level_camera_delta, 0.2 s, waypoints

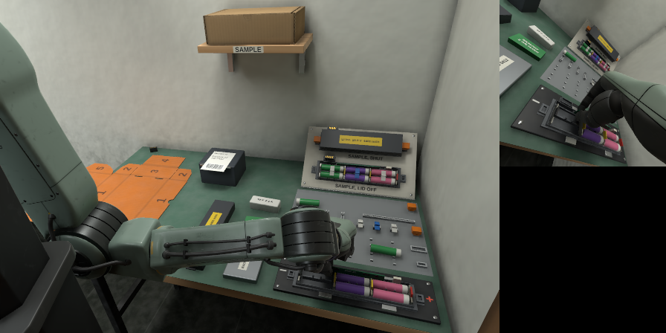R 134 538 475, 16 99 6, 44 -13 89, 0, tips 19 48 149, 22 67 150, 8 53 76, -14 51 68. Base. Camera 578, -3 51 86, 100 6 0

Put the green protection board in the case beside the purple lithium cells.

R500500500t500499500i500501500m500499500r500499500
